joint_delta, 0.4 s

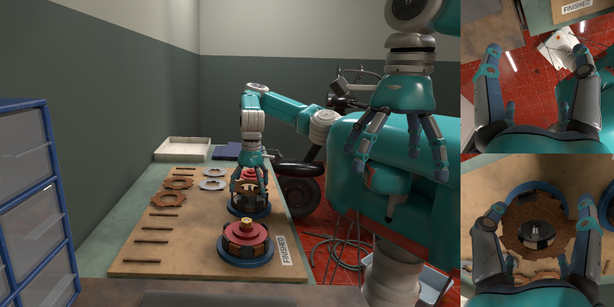R joints 74 98 -66 140 100 -80 61, 308 -339 855, -1 0 -100, 100 -1 -1, 115, tips 0 -65 124, 79 0 121, 0 64 124, -75 0 122. L joints 122 52 -67 103 -54 103 -6, 351 104 1092, 0 0 -100, 0 -100 0, 126, tips 0 73 123, 73 0 123, 0 -73 123, -73 0 123. Torso joints 311. Base. Camera 766 330 1223, -47 -83 -31, -87 49 2

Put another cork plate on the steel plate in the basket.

R480497489508473517507486t500521502i500500500m500470501r500500500 B500500500
